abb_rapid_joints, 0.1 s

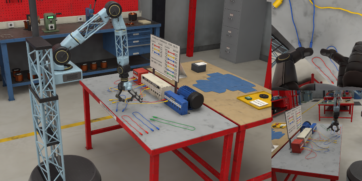R joints 12 48 -3 129 56 1 -34, 528 -126 82, 5 -4 -100, 81 -59 6, 20, tips 0 -23 158, 30 122 159, 0 21 160, -30 125 157. Torso joints 672. Camera -655 -2411 1222, 45 81 -38, 87 -49 0
MoveAbsJ [11.7,47.8,-2.7,128.8,56.4,0.6,-33.7], vmax, fine, tool0;
g_MoveTo 20.1;
Set_thumb [0.0,-22.7,157.7];
Set_index [30.3,122.2,159.3];
Set_middle [0.0,20.7,159.7];
Set_ring [-30.3,125.0,156.6];
Set_torso [672.1];

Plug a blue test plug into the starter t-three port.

MoveAbsJ [13.0,48.3,-1.3,130.0,59.7,0.0,-29.9], vmax, fine, tool0;
g_MoveTo 19.9;
Set_thumb [0.0,-22.6,157.8];
Set_index [30.3,125.4,156.1];
Set_middle [0.0,20.6,159.7];
Set_ring [-30.3,124.9,156.7];
